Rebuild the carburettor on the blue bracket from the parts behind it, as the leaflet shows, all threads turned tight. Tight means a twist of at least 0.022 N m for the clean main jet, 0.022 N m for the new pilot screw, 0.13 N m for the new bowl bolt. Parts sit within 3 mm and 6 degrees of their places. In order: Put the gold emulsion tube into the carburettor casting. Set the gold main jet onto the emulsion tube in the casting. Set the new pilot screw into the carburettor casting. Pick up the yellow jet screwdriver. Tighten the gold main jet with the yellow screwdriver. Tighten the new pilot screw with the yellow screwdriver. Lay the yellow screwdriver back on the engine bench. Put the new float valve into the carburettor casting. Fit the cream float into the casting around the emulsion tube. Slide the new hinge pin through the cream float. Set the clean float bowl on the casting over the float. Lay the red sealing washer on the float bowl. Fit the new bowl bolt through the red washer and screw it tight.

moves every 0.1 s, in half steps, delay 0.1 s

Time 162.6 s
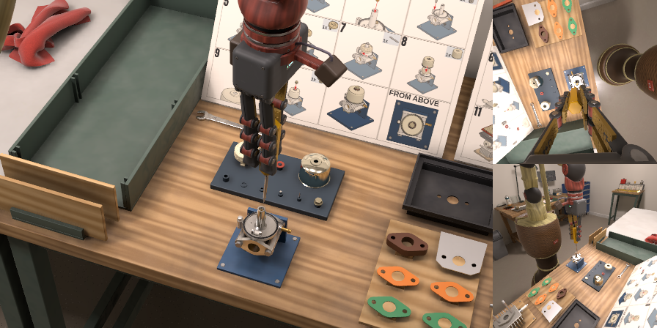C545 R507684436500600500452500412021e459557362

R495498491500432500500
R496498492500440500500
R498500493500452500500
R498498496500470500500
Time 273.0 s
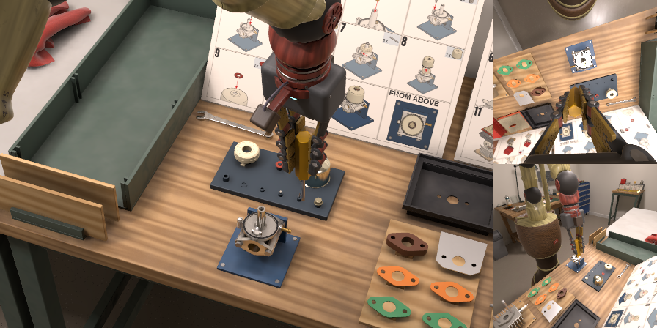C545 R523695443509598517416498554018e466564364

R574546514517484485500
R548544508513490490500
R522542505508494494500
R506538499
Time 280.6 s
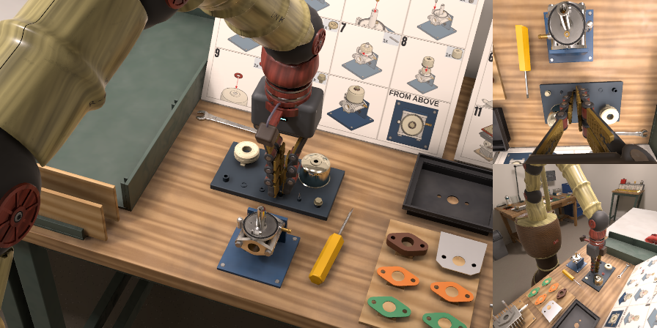C545 R515727463500600499406500535005e475589393

hold
hold
R497498497500500500495
hold
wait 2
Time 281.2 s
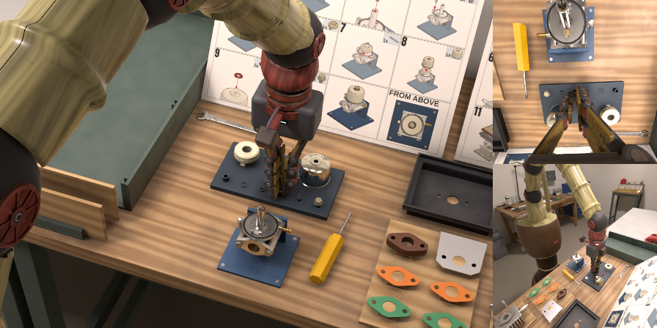C545 R515728463500600501406500535005e475590393

hold
hold
hold
hold
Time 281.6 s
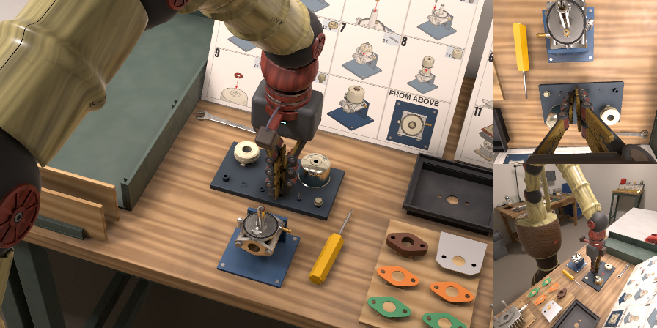C545 R515728463500600501406500535002e475590393

hold
hold
R498484499
R498470496500502500500
R494452482500512500500
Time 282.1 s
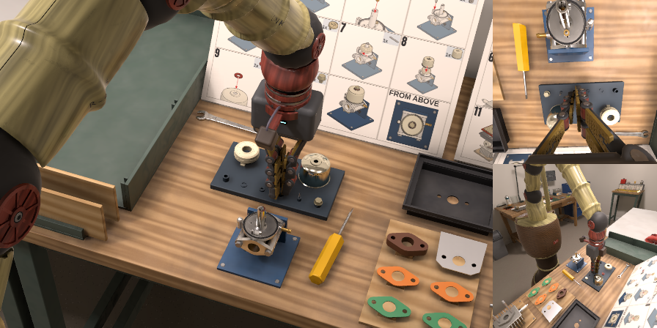C545 R515728463500600501406500535002e475589393

R489444466500522500500
R485442452500530500500
R483444445500534500500
R483448442497536500500
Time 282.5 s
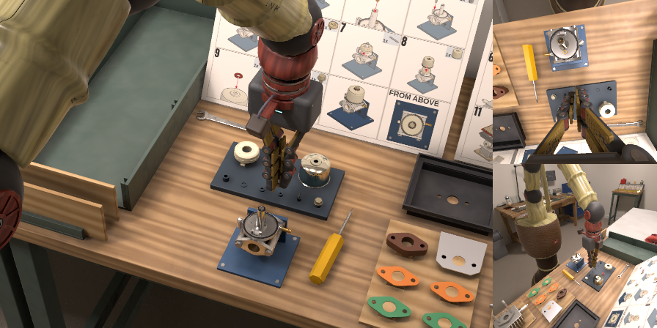C545 R514718457500600501412500547002e472581386

R483452442497538500500
R483456445499536502500
R485464449499534502500
R489484457499526502500
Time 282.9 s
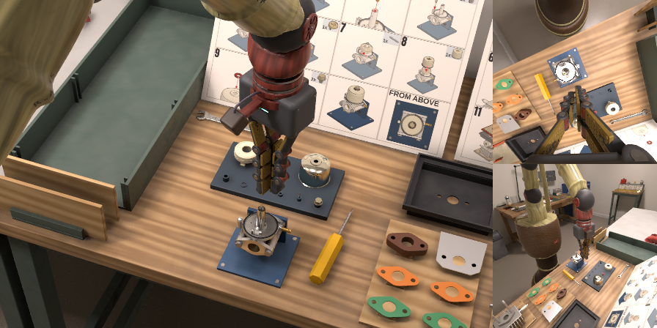C545 R510709446501600501427500568002e467572376

R490510468500516500500
R494528479500508500500
R496530486
R498518493
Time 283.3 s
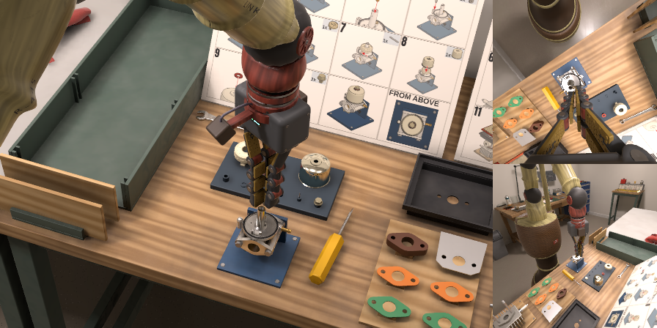C545 R508709439500600500437500577002e466569373

hold
hold
R497496497
hold
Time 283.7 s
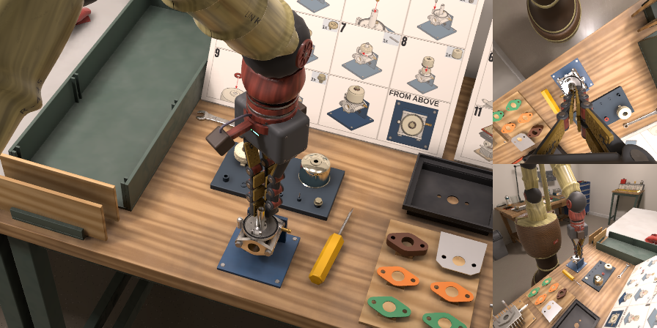C545 R508712438500600500437500578002e467570374

hold
hold
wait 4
R501500498
R501502498
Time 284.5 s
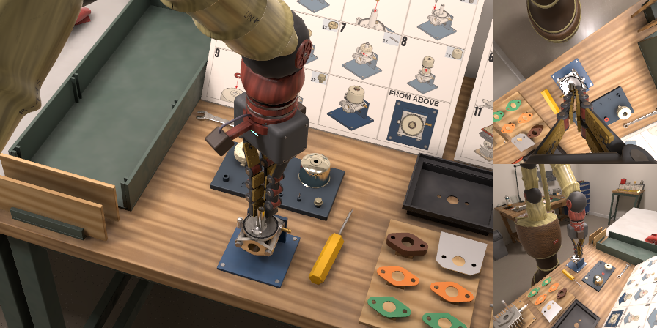C545 R508712438500600500437500578002e467570374

R501502498
R500500500
R498500499
R498502499
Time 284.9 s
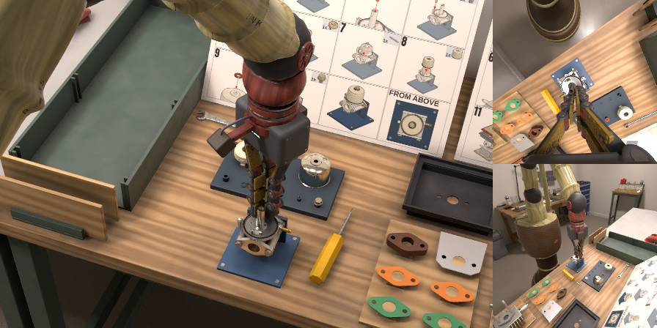C545 R509713438500600500437500578002e467571374

hold
R498500499
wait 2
R500500497
hold
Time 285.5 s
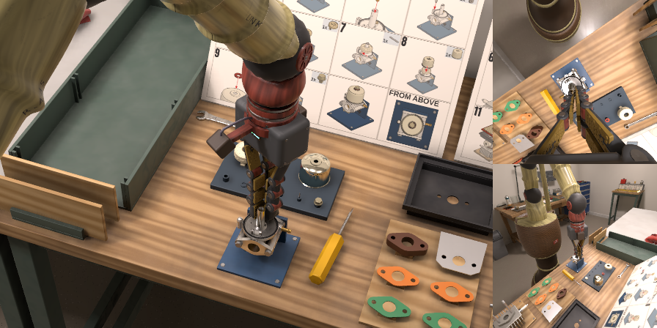C545 R508713438500600500437500578002e467571374

R498498496
R497498497
hold
R497498500
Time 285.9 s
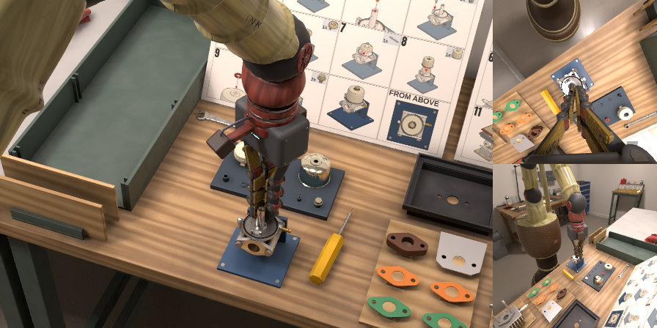C545 R508713438500600500437500578002e467571374

R500498500
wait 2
R501496498
hold
R500496497
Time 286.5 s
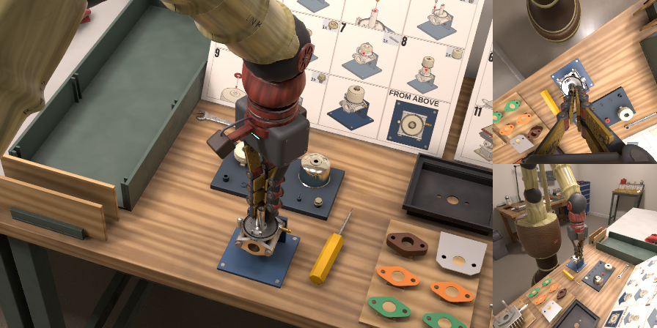C545 R508714438500600500437500578002e467571375

R500498497
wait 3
R498498499500500500510
R498498499500500500503
hold
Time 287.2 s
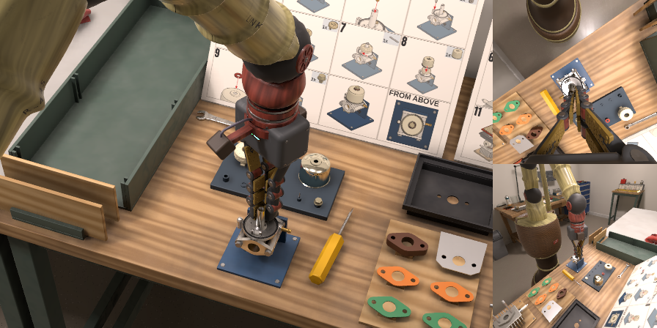C545 R508714438500600500437500578002e467571374

hold
hold
R500496497
hold
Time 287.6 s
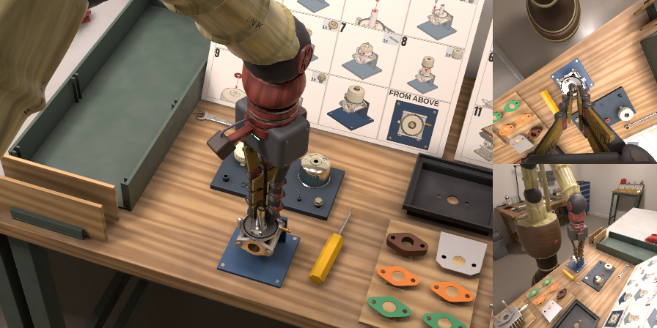C545 R508714438500600500437500578008e468571375

hold
hold
R499470507
R499448514500498500540
R499448517501496498540
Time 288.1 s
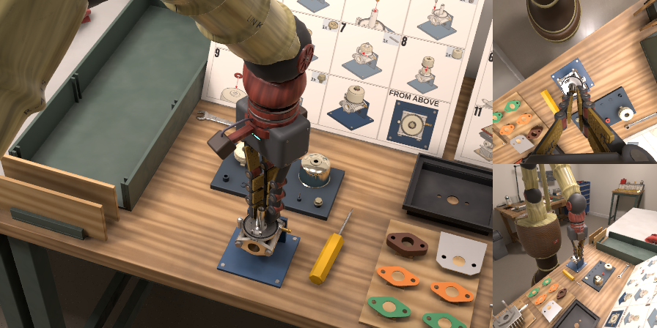C545 R509713438500600500437500578008e467571374

R496474515500494500540
R496490515500494500540
R497496516500494500540
R497496516500494500540
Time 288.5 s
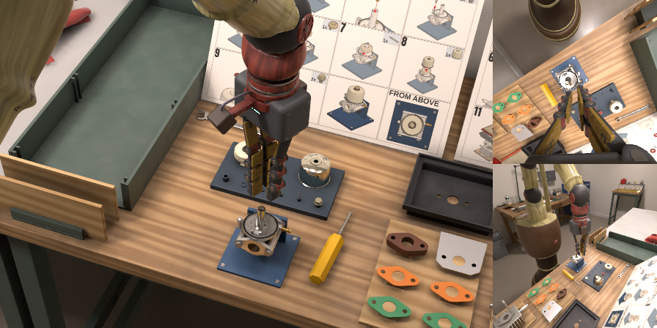C545 R508706442500600500434500575014e466569374

R497496513500494500534
R496496512500494500500
R495500519500492500500
R491510549500482500500
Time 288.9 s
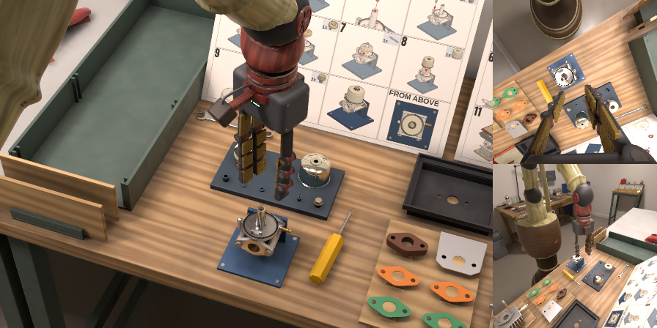C545 R508706445500600500431500572048e466570375

R486520581500470500500
R481528603500462500500
R480530607501460498500
R481528603501462498500
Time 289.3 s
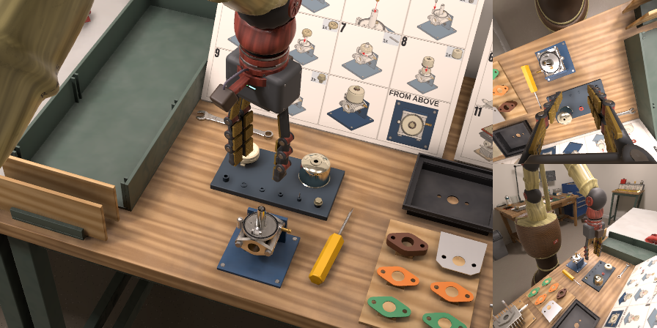C545 R505710460500600499419500559056e467577386

R481526590503466500500
R487528564503474500500
R493530533503484500500
R498520512
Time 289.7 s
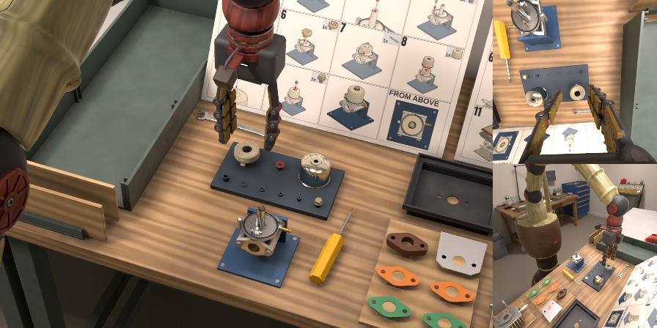C545 R502717479500600499407500538056e467588398

hold
hold
hold
hold
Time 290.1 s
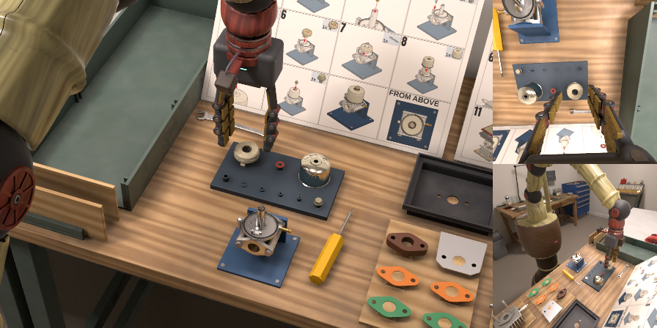C545 R502719480500600500406500535056e467591400

hold
R500498500
R501498498
hold
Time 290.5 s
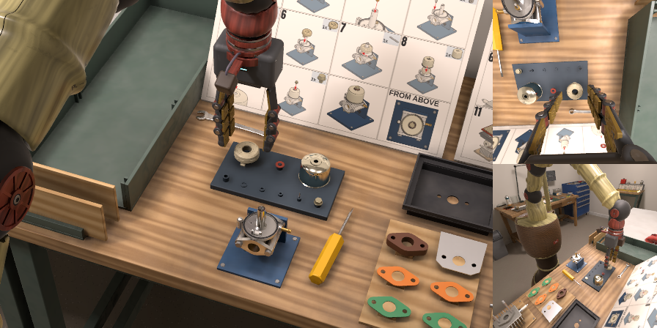C545 R502720481500600500406500535056e467591400

hold
hold
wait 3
R500508497
R498520496
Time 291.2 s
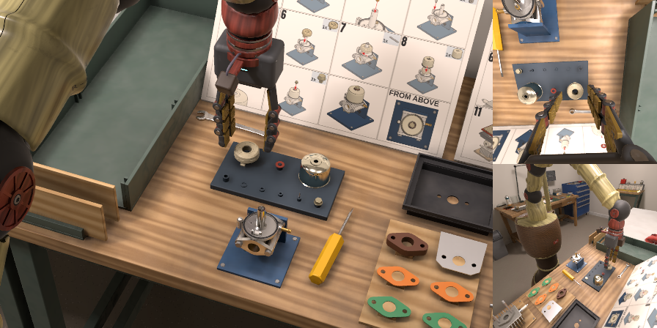C545 R502720481500600500406500535056e467591400

R498528496
R498524499
hold
R498502496
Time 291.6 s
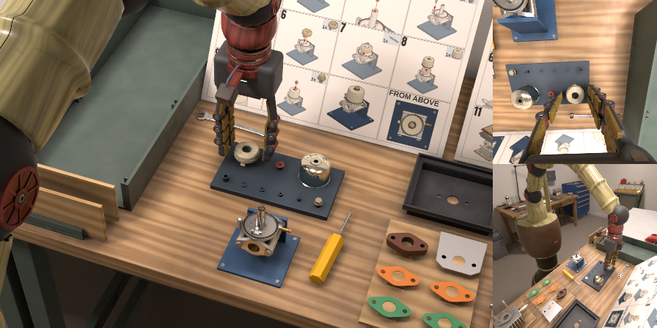C545 R502725480500600500406500535056e468593401

hold
hold
R500496500500500500481
hold
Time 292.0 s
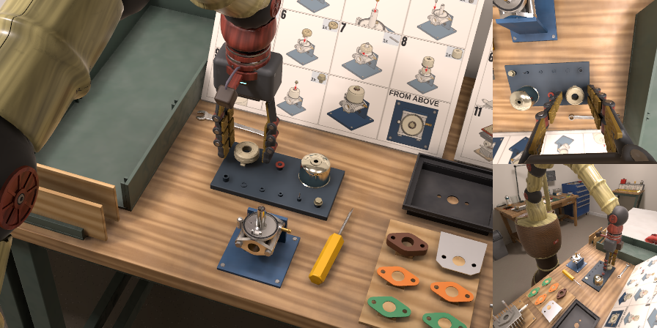C545 R502725480500600500406500535056e468594401

hold
hold
hold
hold
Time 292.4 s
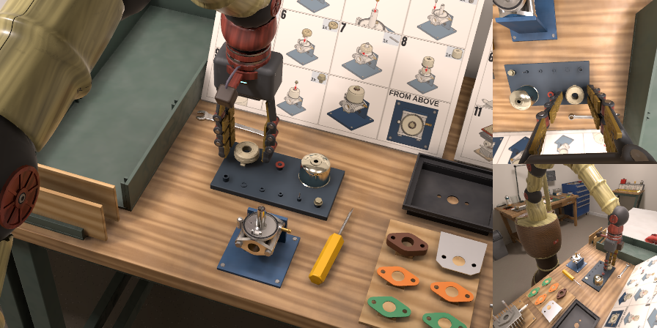C545 R502725480500600500406500535052e468594402

hold
R500498497
R500498497500500500497
hold
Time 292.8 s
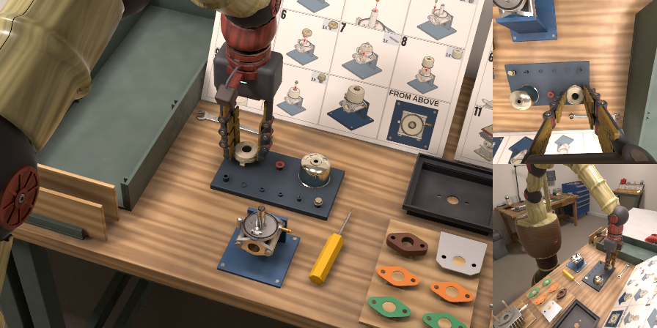C545 R502725480500600500406500535038e468594402

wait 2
R498476496
R500454490
R502440468
R505444440
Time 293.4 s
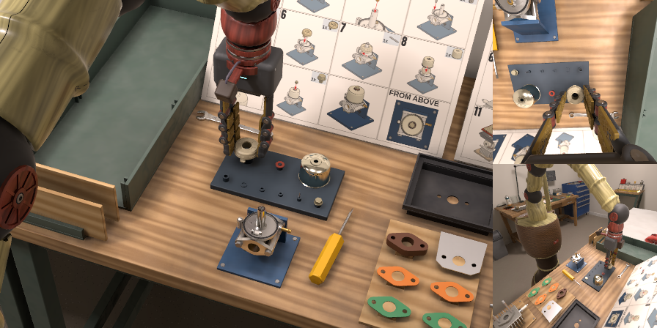C545 R502722480500600500406500535038e467591400

R507450418
R509454407
R509456404
R509456404
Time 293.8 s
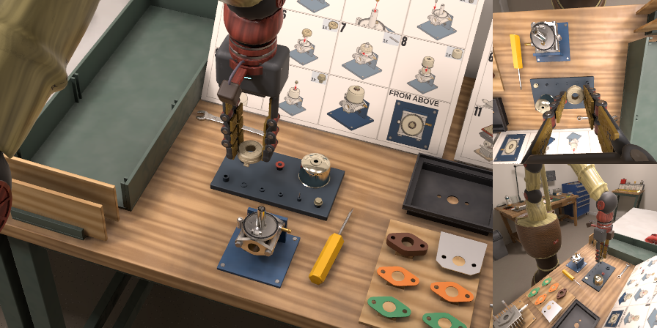C545 R503712465500600501406500535038e466579388

R510456402
R510460402
R508470411
R506484423497502500500
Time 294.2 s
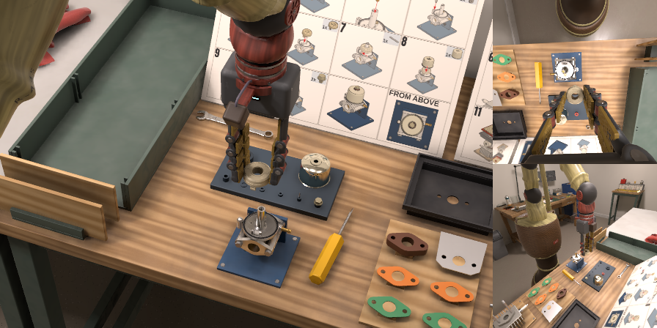C545 R505704446500600501406500535038e464568374

R505502447
R504514473
R500512490
R500504497
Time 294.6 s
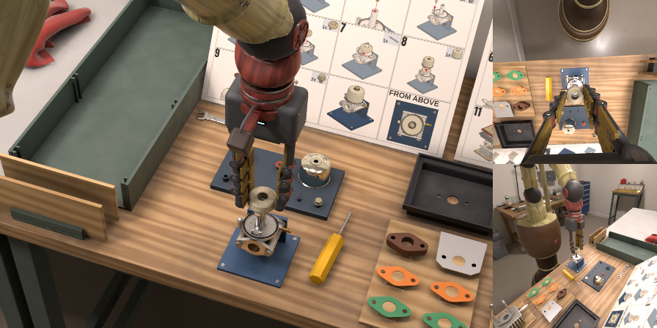C545 R507703434500600500407500536038e463565368

hold
hold
hold
hold
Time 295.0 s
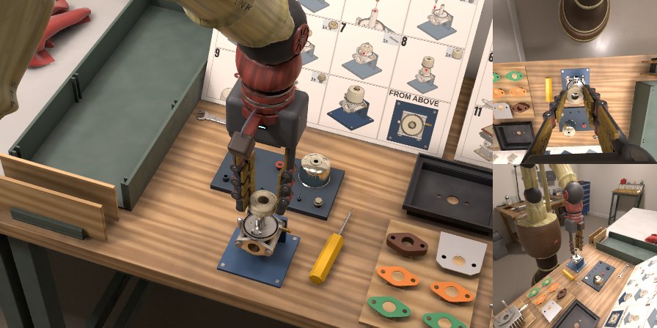C545 R507704434500600500407500536038e463566368

hold
hold
hold
R497514497500498500500
R496530499
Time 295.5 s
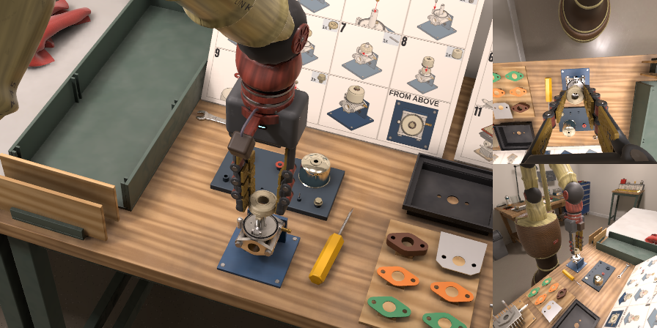C545 R507704434500600500407500536038e463566368

R496534499
R500522500
R500512497
R498508496
